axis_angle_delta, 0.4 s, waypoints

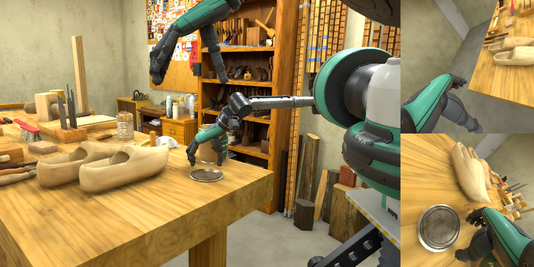R 397 -411 25, -1 -17 -99, 99 -10 1, 72, tips 15 3 124, 21 90 126, 4 90 125, -12 91 122, -27 92 108. L 430 -30 322, 0 0 -100, -100 0 0, 96, tips 15 12 123, 21 -106 124, 4 -106 125, -13 -107 122, -28 -104 102. Camera 412 525 355, 0 -97 -24, -100 0 0

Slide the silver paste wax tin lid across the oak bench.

right position: -0.1 0.0 -1.2; gripper: 7.2; thumb: 0.0 -0.1 0.0; index: 0.0 0.0 0.0; middle: 0.0 0.0 0.0; ring: 0.0 0.0 0.0; little: 0.0 0.0 0.0
left position: 0.0 0.0 0.0
